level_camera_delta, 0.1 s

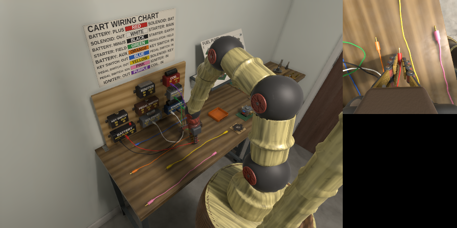R 151 912 810, 14 98 16, 40 9 -91, 11. Camera 1833, 1 65 76, 100 -1 0

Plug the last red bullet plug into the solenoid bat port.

R503472474499485499489
